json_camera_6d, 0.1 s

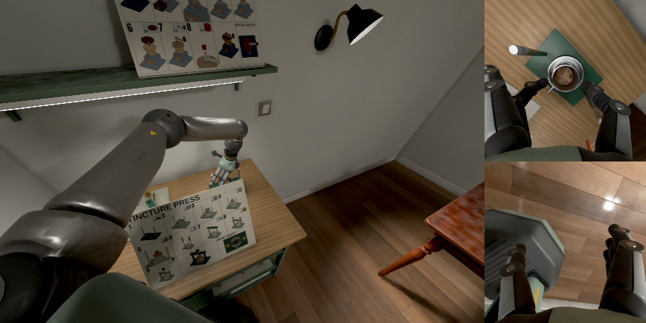R 334 978 586, 15 72 68, 69 41 -59, 126, tips 0 -75 145, 23 74 147, 0 74 147, -23 74 147. L -86 73 851, -21 65 73, 50 -57 65, 56, tips 0 38 145, 23 -100 132, 0 -36 146, -23 -101 131. Base. Head 20 41. Camera 1584, 0 -76 -65
{"right": {"position": [0.334, 0.978, 0.586], "rotation": [0.704, -0.557, 0.441, 0.695, 0.410, -0.591], "gripper": 0.126, "thumb": [0.000, -0.075, 0.145], "index": [0.023, 0.074, 0.147], "middle": [0.000, 0.074, 0.147], "ring": [-0.023, 0.074, 0.147]}, "left": {"position": [-0.086, 0.073, 0.851], "rotation": [-0.840, -0.502, 0.205, 0.500, -0.570, 0.652], "gripper": 0.056, "thumb": [0.000, 0.038, 0.145], "index": [0.023, -0.100, 0.132], "middle": [0.000, -0.036, 0.146], "ring": [-0.023, -0.101, 0.131]}, "base": [0.000, 0.000, 0.000], "head": [0.356, 0.709]}

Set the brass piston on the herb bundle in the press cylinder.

{"right": {"position": [0.334, 0.978, 0.586], "rotation": [0.704, -0.557, 0.441, 0.695, 0.409, -0.591], "gripper": 0.126, "thumb": [0.000, -0.075, 0.145], "index": [0.023, 0.074, 0.147], "middle": [0.000, 0.074, 0.147], "ring": [-0.023, 0.074, 0.147]}, "left": {"position": [-0.093, 0.058, 0.826], "rotation": [-0.802, -0.545, 0.244, 0.559, -0.542, 0.627], "gripper": 0.056, "thumb": [0.000, 0.037, 0.145], "index": [0.023, -0.104, 0.129], "middle": [0.000, -0.036, 0.146], "ring": [-0.023, -0.103, 0.129]}, "base": [0.000, 0.000, 0.000], "head": [0.356, 0.709]}
